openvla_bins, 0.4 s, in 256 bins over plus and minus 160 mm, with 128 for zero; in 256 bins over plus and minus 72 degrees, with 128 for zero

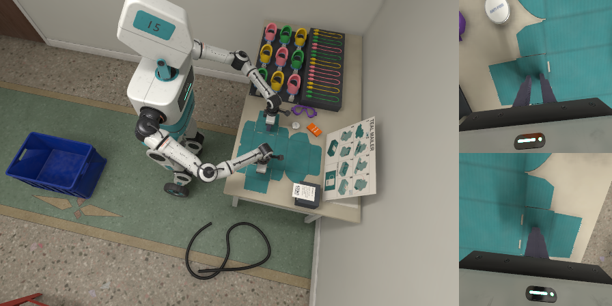R 176 102 1455, 3 43 90, -22 88 -42, 0. L 239 -157 1575, 3 42 91, -22 89 -41, 23. Base. Camera 2159, 2 -42 -91

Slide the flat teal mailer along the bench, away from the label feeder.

121 129 134 128 128 128 0 121 130 133 128 128 128 0 128 128 128
